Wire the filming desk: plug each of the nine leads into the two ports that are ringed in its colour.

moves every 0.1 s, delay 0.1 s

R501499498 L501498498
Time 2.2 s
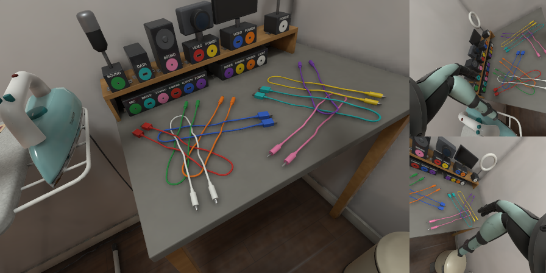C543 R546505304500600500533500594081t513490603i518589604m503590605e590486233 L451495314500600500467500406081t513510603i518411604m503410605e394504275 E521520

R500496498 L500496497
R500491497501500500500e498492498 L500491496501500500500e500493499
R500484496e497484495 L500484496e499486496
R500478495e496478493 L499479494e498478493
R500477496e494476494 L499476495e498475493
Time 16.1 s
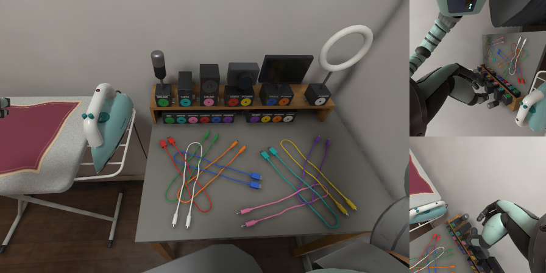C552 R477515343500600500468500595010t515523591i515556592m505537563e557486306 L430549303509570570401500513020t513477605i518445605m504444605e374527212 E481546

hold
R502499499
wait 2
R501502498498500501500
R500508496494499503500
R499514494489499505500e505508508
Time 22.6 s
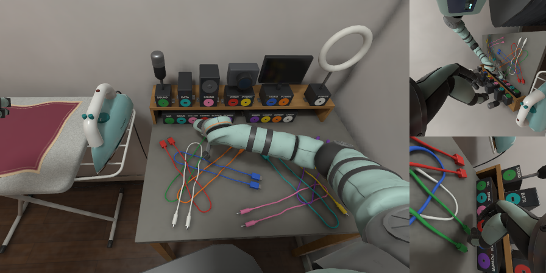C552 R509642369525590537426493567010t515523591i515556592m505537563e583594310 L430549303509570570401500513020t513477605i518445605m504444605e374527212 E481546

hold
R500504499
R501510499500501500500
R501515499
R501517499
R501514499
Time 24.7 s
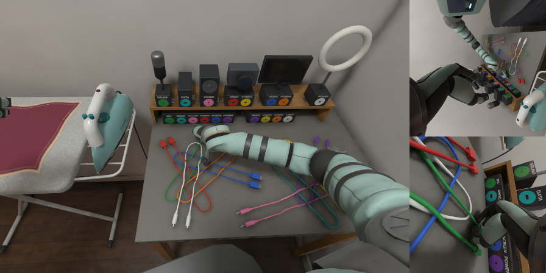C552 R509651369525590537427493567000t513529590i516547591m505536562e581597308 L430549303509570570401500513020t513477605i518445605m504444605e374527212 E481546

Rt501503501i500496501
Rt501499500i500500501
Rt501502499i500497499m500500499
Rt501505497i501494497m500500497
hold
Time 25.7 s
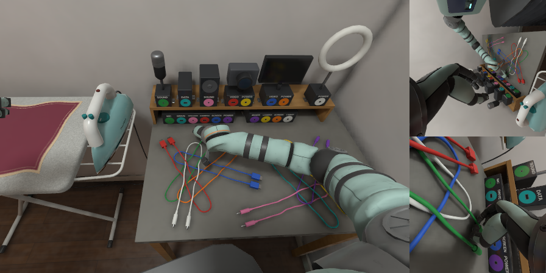C552 R509649369525590536426493567000t514530590i516545591m505537557e582596309 L430549303509570570401500513020t513477605i518445605m504444605e374527212 E481546

R494484498500491500500t501502500i500498500m500500498
R487490496500484500500
R483496494500479501500m500500501
R480499495500476501500t501504498i501497498
R480500495500475500500i501496498
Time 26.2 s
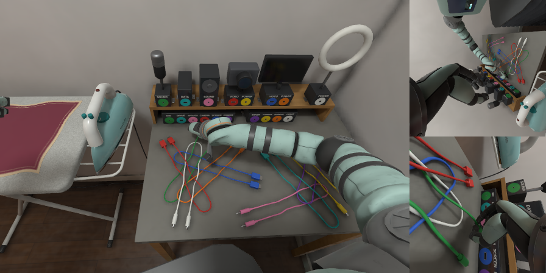C552 R501644367513590543409493541000t514530591i516545592m505537556e584589314 L430549303509570570401500513020t513477605i518445605m504444605e374527212 E481546

R480501495500475500500t501505498m500501499
R481502495499476500500i501495498
R484502495499479501500t501506497i501495497m500500498
R490505497500486501500m500500498
R495509498500493500500t501505498
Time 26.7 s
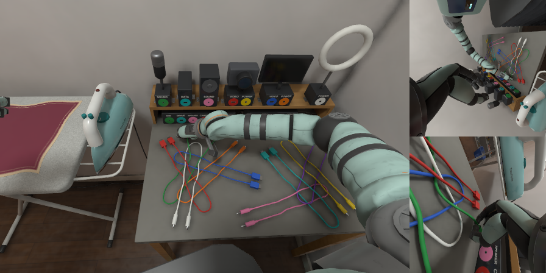C552 R491646365495590544400493503000t515531590i517544592m505537554e579579321 L430549303509570570401500513020t513477605i518445605m504444605e374527212 E481546

R498509498t501503499i500497499
R500506499500499500500t500503499m500500501
R501503499m500500502
hold
Rm500500502
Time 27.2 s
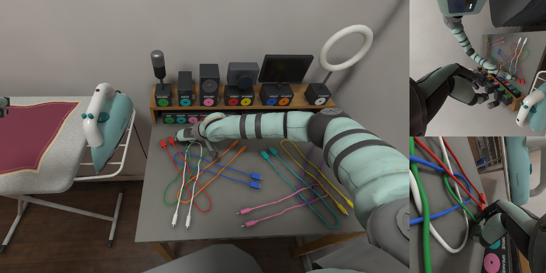C552 R490650365494590544400493500000t514530591i516545592m505537555e576579321 L430549303509570570401500513020t513477605i518445605m504444605e374527212 E481546

hold
hold
hold
Rt501502499i500498499m500500501
Rt500499499i499503499m500499503
Rt501496500i499508499m500500505
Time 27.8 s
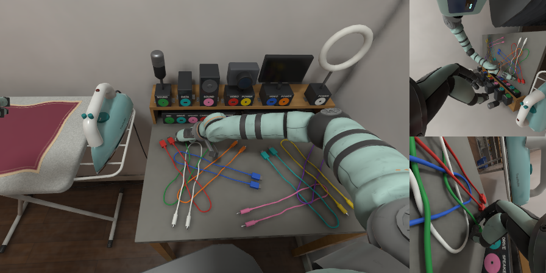C552 R490650365494590544400493500000t514530590i516545592m505537557e577579321 L430549303509570570401500513020t513477605i518445605m504444605e374527212 E481546

Rt501495501i499509500m500500504
Rt500495500i499507500m500500503
hold
hold
hold
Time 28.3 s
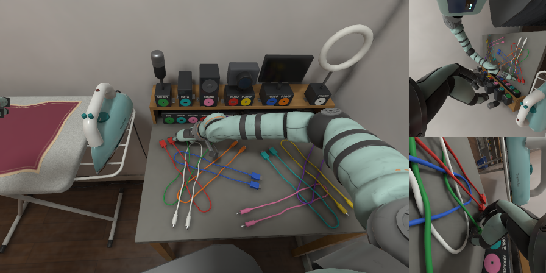C552 R490650365494590544400493500009t514524590i515555591m505537562e577579321 L430549303509570570401500513020t513477605i518445605m504444605e374527212 E481546

R501497499
R501495499
R500490499
R500484499
R501481500
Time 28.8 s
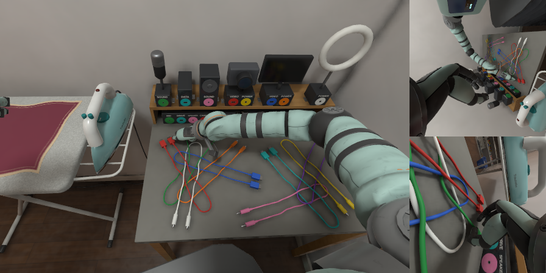C552 R490645365494590544400493500009t514524590i515555591m505537562e578577322 L430549303509570570401500513020t513477605i518445605m504444605e374527212 E481546

R501484499
R501490499
hold
R501497499
hold
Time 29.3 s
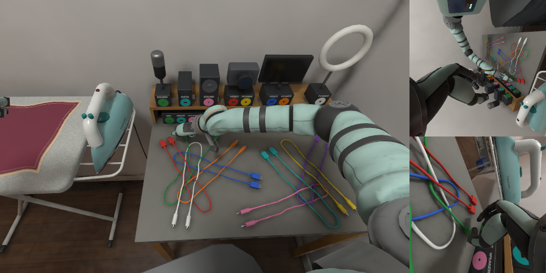C552 R490642365494590544400493500009t514524590i515555591m505537562e579575323 L430549303509570570401500513020t513477605i518445605m504444605e374527212 E481546

hold
R501495498i500501500
R501490496
R501483490
R501476482
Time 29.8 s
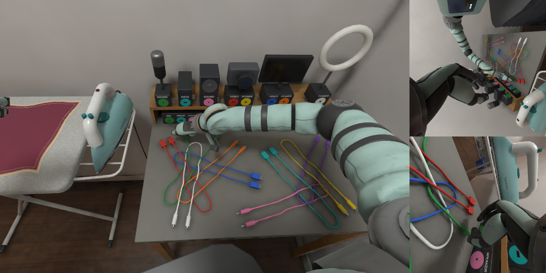C552 R491637362494590544400493500010t514524590i515556591m505537562e581573322 L430549303509570570401500513020t513477605i518445605m504444605e374527211 E481546

R502471473
R502469468
R502470467e512489499
R502473470
R502481478
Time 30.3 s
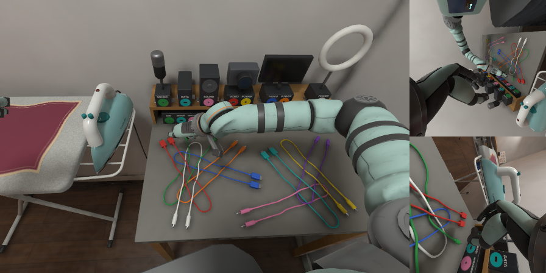C552 R491622346494589544400493500010t514524590i515556591m505537562e588569321 L430549303509570570401500513020t513477605i518445605m504444605e374527212 E481546

R501488486
R501493493
hold
hold
hold
R499498503501500499500
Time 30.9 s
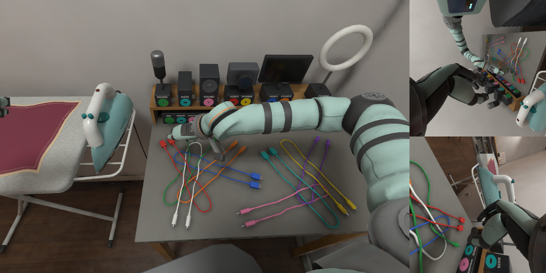C552 R491620344494590544400493500010t514524590i515556591m505537562e589568321 L430549303509570570401500513020t513477605i518445605m504444605e374527212 E481546

R497497511503499497500e492506501
R494497522506497494500e487514501
R492497532507495490500e480519501
R492497536506492487500e474523501
R493499534502488487500e469526498
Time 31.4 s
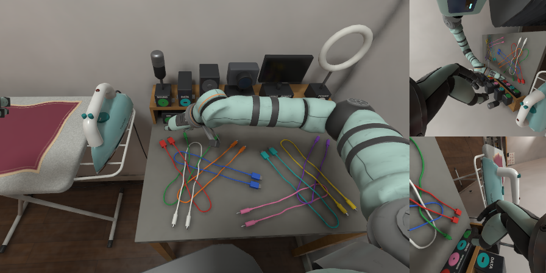C552 R488619360504585552401511490010t514524590i515556591m505537562e580575322 L430549303509570570401500513020t513477605i518445605m504444605e374527212 E481546

R494504528498483488500e466529495
R494509518494478492500e464528493
R493515507491474497500e465528490
R492517497490472504500e467525488
R491518490490472509500e471521487
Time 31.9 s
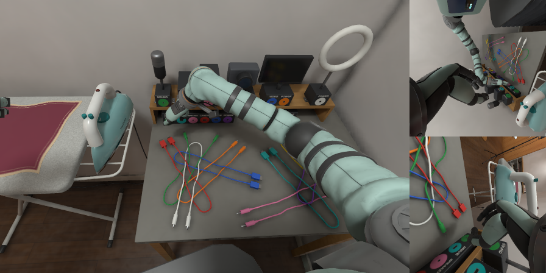C552 R483627365487592537417510445010t514524590i515556591m505537562e563590318 L430549303509570570401500513020t513477605i518445605m504444605e374527212 E481546

R491516486492476512500e475517488
R491511486495482512500e481513490
R494507490497489509500e488507493
R498502495499495505500e493503497
R501499498
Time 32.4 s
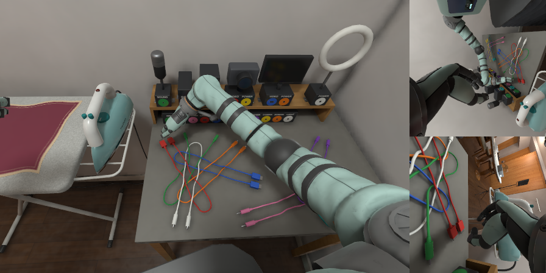C552 R478631360465590524433493426010t514524590i515556591m505537562e554596313 L430549303509570570401500513020t513477605i518445605m504444605e374527212 E481546

R501499499500500500500
hold
hold
R501502499
R502509499
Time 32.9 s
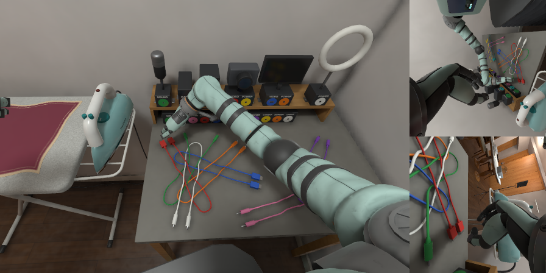C552 R478633359465590524433493426010t514524590i515556591m505537562e554596313 L430549303509570570401500513020t513477605i518445605m504444605e374527212 E481546

R502519499500499500500
R502527499
R502528499
R502525499
R502518499
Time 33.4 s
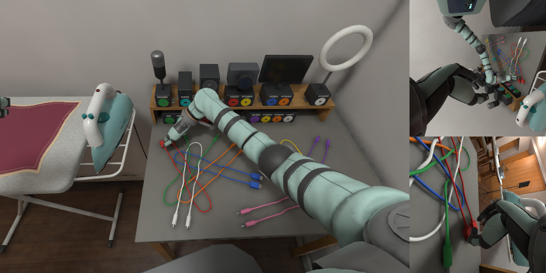C552 R479646359464591523433493426010t514524590i515556591m505537562e550598310 L430549303509570570401500513020t513477605i518445605m504444605e374527212 E481546

R501510499
R501505499t500499501
R500503499500499500500
R500501500t501498502
hold
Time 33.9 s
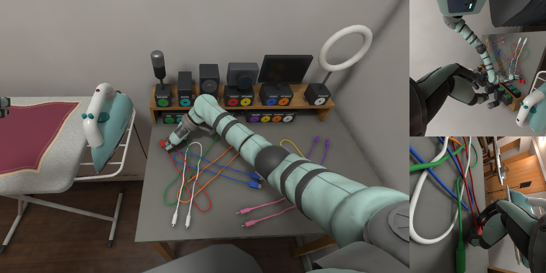C552 R479650359464590523434493425010t514523591i515556591m505537562e549598310 L430549303509571570401500513020t513477605i518445605m504444605e374527212 E481546

hold
hold
hold
R503498499
Rt500500499
